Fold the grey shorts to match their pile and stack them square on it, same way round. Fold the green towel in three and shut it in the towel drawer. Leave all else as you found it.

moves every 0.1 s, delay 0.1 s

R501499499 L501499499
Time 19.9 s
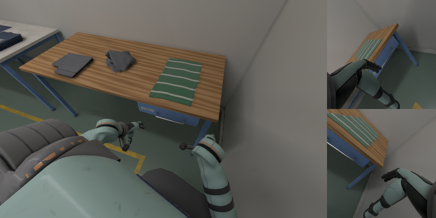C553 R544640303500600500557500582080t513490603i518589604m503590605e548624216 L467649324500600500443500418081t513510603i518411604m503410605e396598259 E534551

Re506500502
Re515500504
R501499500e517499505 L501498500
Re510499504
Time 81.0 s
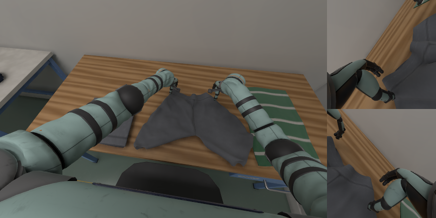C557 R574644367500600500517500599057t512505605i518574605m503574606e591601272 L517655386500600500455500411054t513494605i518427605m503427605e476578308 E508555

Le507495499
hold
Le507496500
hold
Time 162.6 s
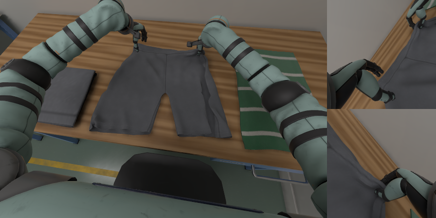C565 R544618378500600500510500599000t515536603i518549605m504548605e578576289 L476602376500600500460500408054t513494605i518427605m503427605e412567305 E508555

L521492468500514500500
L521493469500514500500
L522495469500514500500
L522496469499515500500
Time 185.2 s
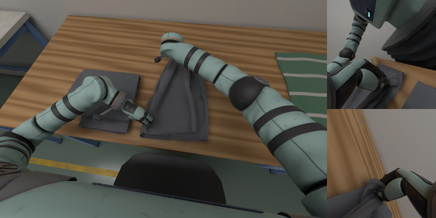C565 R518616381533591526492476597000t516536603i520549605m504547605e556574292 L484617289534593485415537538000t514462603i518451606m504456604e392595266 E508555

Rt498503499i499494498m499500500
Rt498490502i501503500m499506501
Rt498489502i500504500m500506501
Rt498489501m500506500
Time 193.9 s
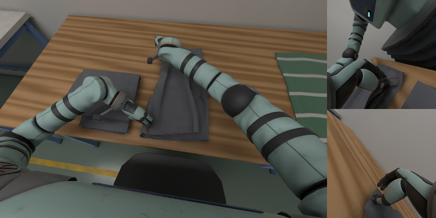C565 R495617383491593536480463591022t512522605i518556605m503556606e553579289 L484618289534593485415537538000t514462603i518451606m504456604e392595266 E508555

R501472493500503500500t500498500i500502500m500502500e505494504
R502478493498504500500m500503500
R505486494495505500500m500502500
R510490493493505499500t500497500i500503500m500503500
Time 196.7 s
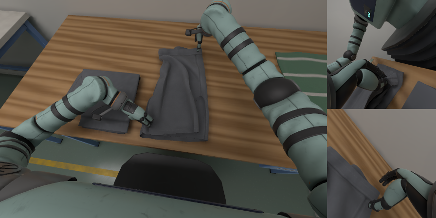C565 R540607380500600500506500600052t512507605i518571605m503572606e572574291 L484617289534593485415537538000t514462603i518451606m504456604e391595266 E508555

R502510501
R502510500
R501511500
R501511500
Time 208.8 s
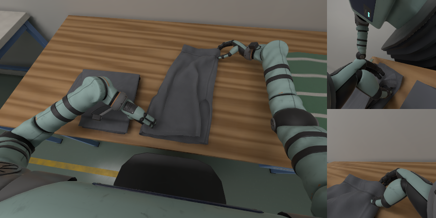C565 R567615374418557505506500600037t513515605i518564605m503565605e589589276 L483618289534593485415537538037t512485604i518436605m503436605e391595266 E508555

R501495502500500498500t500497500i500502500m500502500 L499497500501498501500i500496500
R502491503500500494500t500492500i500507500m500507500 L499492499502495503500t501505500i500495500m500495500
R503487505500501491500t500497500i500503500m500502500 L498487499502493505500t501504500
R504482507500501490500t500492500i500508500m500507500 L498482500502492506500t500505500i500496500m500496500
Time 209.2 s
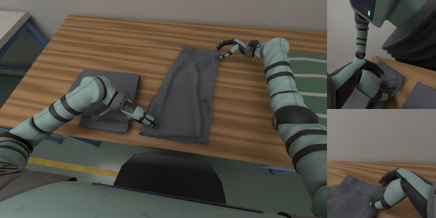C565 R567614375421561505506500600048t512509605i518570605m503570606e590587277 L483617289532594487413535535048t512491604i518430605m503430605e390594265 E508555

R505481507499500490500t500496500i500504500m500504500 L499481501502492505500i500497500m500497500
R504482505499500490500t500492500i500508500m500508500 L499482501501493505500t500505500i500496500m500496500
R501485502500500490500t500495500i500504500m501505500 L500486502501491505500i500496500m500496500
R498489497500500490500t500495500i500504500m501505500 L502490503500488504500t500504500i500496500m500496500
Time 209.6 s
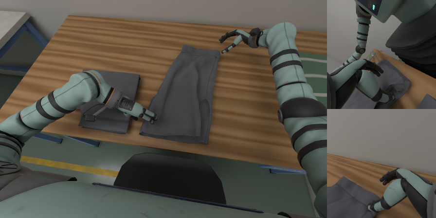C565 R570608379431572505507500600062t512502605i518577605m503577606e591581280 L482609290525597493407526525057t512496604i518426605m503426605e387588269 E508555

R495491492499500490500t500497500i500503500m500503500 L503492505500486503500t500503500i500496500m500496500
R493492487499501490500 L505493508500485503500t500503500e504501505
R492493483499501490500t500498500i500502500m500502500 L506493510500485503500t500503500i500497500m500497500e507502509
R490493481500500490500 L508493512500485503500e508501512
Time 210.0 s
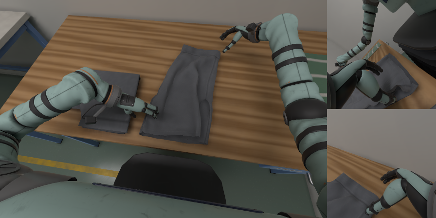C565 R568604376443582504508500600073t512497605i518582605m503582606e595582278 L483606293520598498402520505066t513500604i518421605m503421605e387586271 E508555

R489494479499500490500i500501500m500502500 L508494514500485503500t500503500i500497500m500497500e510501514
R487494477499500491500 L509495515500485504500e512501515
R487495476499500491500t501499500i500501500 L509496515500485504500t500503500i500497500m500497500e514501516
R487496476499500490500 L509495515500485503500e514501516
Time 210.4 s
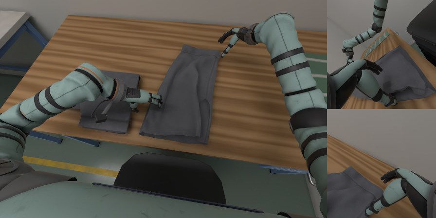C565 R563602367457590504509500600076t512495605i518584605m503584606e599585273 L487604300514599501403514482072t512503604i518418605m503418605e391586277 E508555

R487497477499501490500t500498500i500501500m500502500 L509496514500485503500t500503500i500498500m500497500e515502517
R488497478498501490500 L509497514500485503500
R488498480498501491500i500501500 L509498513500486503500t500502500i500498500m500498500
R489498481499501493500t500499500 L508499512499487502500i500499500
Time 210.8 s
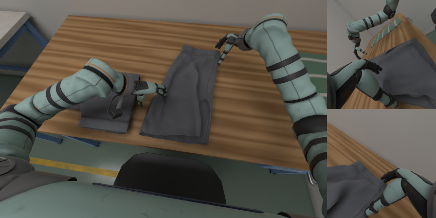C565 R558602358471596504511499599079t513493604i518585605m503585606e601586271 L491603307509600503409509460079t512506604i518415605m503415605e398587284 E508555

R490499482499502495500i500501500m500501500 L507499511499487501500t500501500i500499500m500498500
R490500482498503495500 L507500511499487501500m500499500
R490500482498503494500t500498500i500501500m500502500 L507501511499487501500t500501500i500499500m500498500
R489501482498503494500 L508502511499487501500
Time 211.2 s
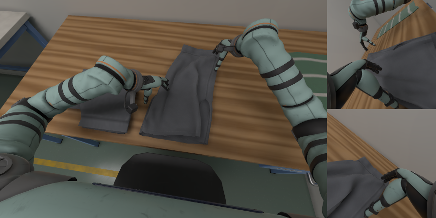C565 R554602351480598503514499599080t513493604i518586605m503586606e601587270 L494604312506600503417506444081t512508604i518414605m503414605e404587289 E508555

R489502482499503495500i500501500 L508503511499487502500t500501500i500499500
R489503482499503495500 L507504511499487502500
R490504482498503494500t500499500i500502500m500502500 L507504511499487501500t501501499i500498499m500499500
R490504482499503494500 L508505511500487501500
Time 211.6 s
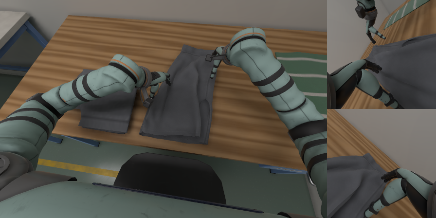C565 R549604342489599502520500598080t513491604i518587605m503587606e599589270 L497606318502600501432503427081t512509604i518413605m503412605e411588293 E508555

R489504482499503495500t500498500 L508506511500487501500t500502499m500498500
R489505483498504495500i500502499 L508506510499487502500t500502500
R492504487499503495500 L506505507499490501500
R496501493
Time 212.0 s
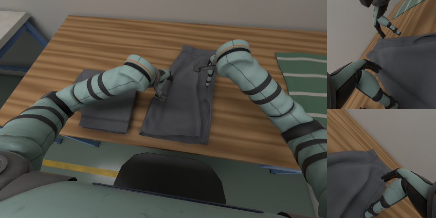C565 R545606335498600501525500597080t513490603i518587605m503589606e595592270 L501609323500600500448500414081t513510603i518411604m503411605e419590296 E508555

Ri500503499 L500499500
hold
hold
hold
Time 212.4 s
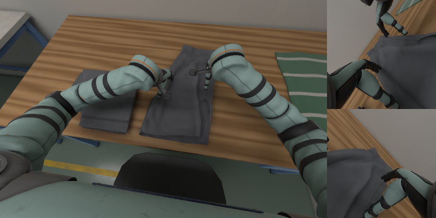C565 R544607333500600501526499597080t512489603i518587605m503589606e594592270 L502610324500600500452500412081t513511603i518411604m503410605e420591296 E508555

hold
R499499499
hold
hold
hold
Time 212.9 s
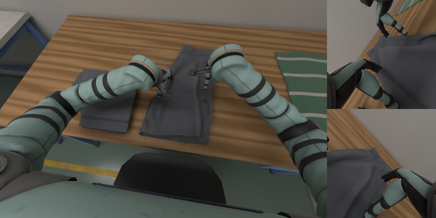C565 R544607333500600501526499597080t513489603i518588604m503589606e594592270 L501610324500600500452500413081t513511603i518411604m503410605e420591296 E508555

R500504498 L500504499
R500511498 L499509499
R499512498 L499510500
R500511498 L499509500
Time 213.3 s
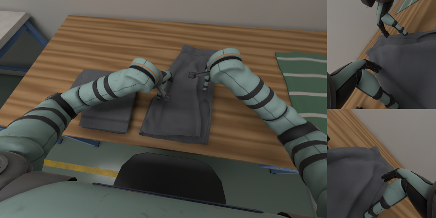C565 R544611333500600501526499597080t513489603i518588604m503589606e594593269 L501613324500600500451500413081t513511603i518411604m503410605e420592295 E508555

R500510498 L500508499
R500509498 L500507499
R500507499 L500506499
R500506499 L500506499
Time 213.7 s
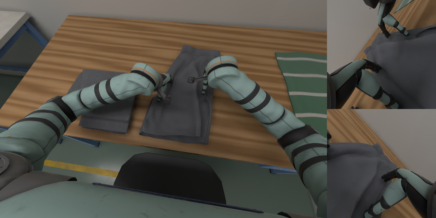C565 R544616333500600501526499597080t513489603i518588604m503589606e595595267 L501617324500600500452500413081t513511603i518411604m503410605e419593293 E508555

R500506498 L500505499
R499506498 L500504499
R500505499 L500504499
R500504499 L500504499
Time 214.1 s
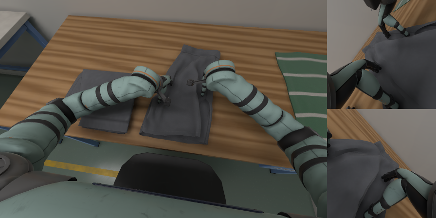C565 R544619332500600501526499597080t513489603i518588604m503589606e595596266 L501620324500600500451500413081t513511603i518411604m503410605e419595292 E508555

R500503498 L500503499
R500502498 L500503499
hold
Rm500500499
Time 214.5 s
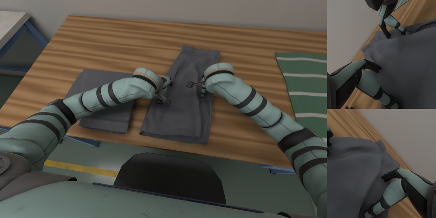C565 R544621332500600501526499597080t513489603i518589604m503590606e595597265 L501621325500600500452500413081t512511603i518411604m503410605e419595291 E508555

Lt501499500
Lm501501501
Li500499500
Lt501499501
hold
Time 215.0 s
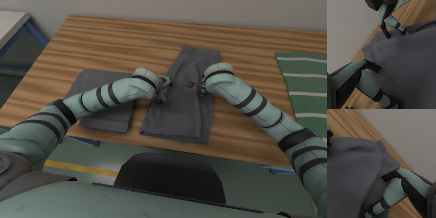C565 R544621332500600501526499597080t513489603i518589604m503590605e595597265 L501621325500600500452500413081t513511603i518410604m503410605e419595291 E508555

Rm500500501
Lt500498501i500501500
hold
hold
hold
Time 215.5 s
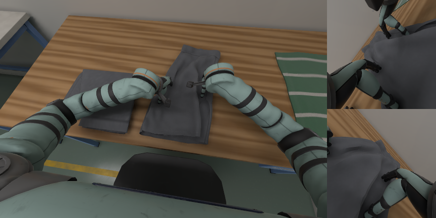C565 R544621332500600501526499597080t513489603i518589604m503590606e595597265 L501621325500600500452500412081t513511603i518411604m504410605e419595291 E508555

R501499500499500500500 L500502499499500501500
R502500500498500501500 L500502499498500501500
R503500499 Li499502500
R504500498 Lt501499500i499503500
R505500498m500499500 Li499504501
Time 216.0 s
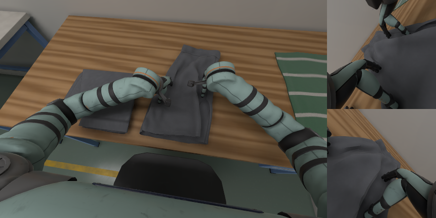C565 R544621332499600499526501597080t513489603i518589604m504590606e596596265 L501621325500600499452500412081t513510603i518411604m504410605e419595292 E508555

R506500498 Li500504501
R507500498 Li500506502m500501500
R508500498m499499500 L500502499499500501500i500506502
R509500497 Li500506501
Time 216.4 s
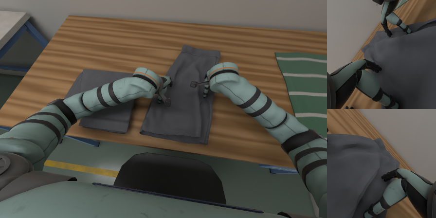C565 R547621332499600499525501597080t513489603i518589604m505590605e598596264 L501621325500600500452500412081t513510603i517415605m504410605e419595292 E508555

R510500497e509496496 Lt500499500i500506501
R512500497m498499500e510495496 Lm500501501
R513499496 Li500505502
R513499495 Lt500498500i500506502
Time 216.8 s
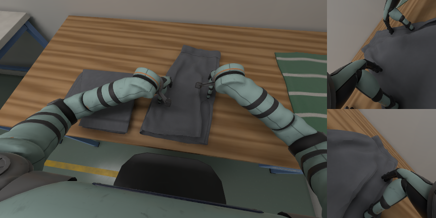C565 R551621331499600499525501597080t513489603i518589604m505589605e601595262 L501621325500600500452500412081t513510603i517418606m504410605e419595292 E508555

R513500496m498500500 Li500506501
R509500498m497501500 Lt500497500
Li500504500
Li500503500
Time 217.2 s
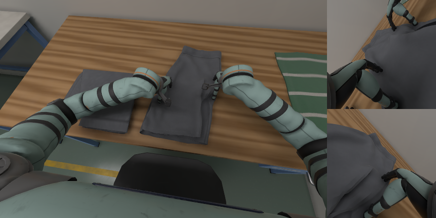C565 R555621329499600499525501597080t513489603i518589604m504589605e605594259 L502621325500600500452500412081t513509603i517420606m504410605e419595292 E508555

Lt501498500
Lm500502501
hold
Li500504501
Rm499501500
Lm499502500
Rm500501501
hold
hold
hold
hold
hold
Rm500501499
Lm500502501
hold
hold
Rm499501500
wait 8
Rm499501501
hold
Ri500501499
Li500503500
